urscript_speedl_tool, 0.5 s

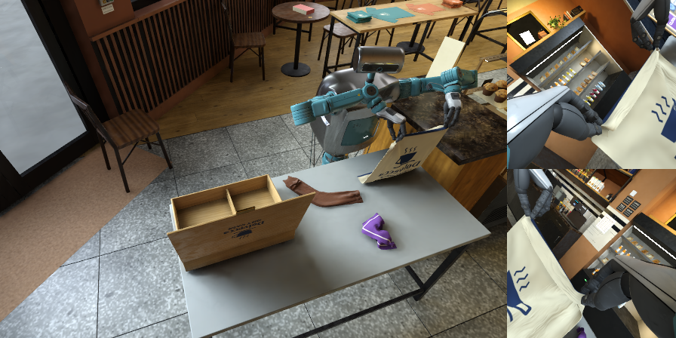R 595 814 1002, 26 93 -27, 64 -37 -67, 0, tips 13 37 125, 23 49 125, 5 54 126. L 845 814 1088, -4 93 -37, 10 38 92, 0, tips 14 -38 125, 23 -48 125, 5 -50 126. Base. Camera 1162, -1 70 71, 100 2 0

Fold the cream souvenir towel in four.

speedl(in_tool([-0.027, 0.036, 0.068, 0.04, 0.00, 0.00]), a=5) # right
rq_move(255) # right
set_thumb([0.000, 0.000, 0.000]) # right
set_index([0.000, 0.000, 0.000]) # right
set_middle([0.000, 0.000, 0.000]) # right
speedl(in_tool([-0.029, -0.036, 0.067, -0.04, 0.01, 0.00]), a=5) # left
rq_move(254) # left
set_thumb([0.000, 0.000, 0.000]) # left
set_index([0.000, 0.000, 0.000]) # left
set_middle([0.000, 0.000, 0.000]) # left
set_base([0.000, 0.000, 0.000])
